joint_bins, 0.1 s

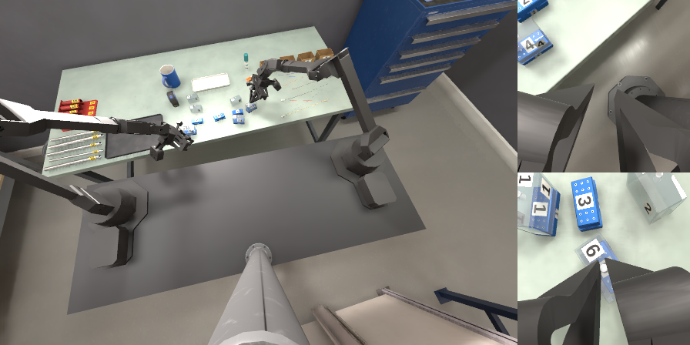R joints 29 56 62 30 56 98, 530 -117 59, -5 44 -90, 100 9 -1, 5. L joints 45 8 136 22 10 151, 309 201 121, 26 -36 -90, -80 -60 0, 20. Camera -152 -12 779, 35 -7 -93, -21 -98 0

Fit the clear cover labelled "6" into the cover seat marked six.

128 128 128 128 128 128 79 128 128 128 128 128 128 77
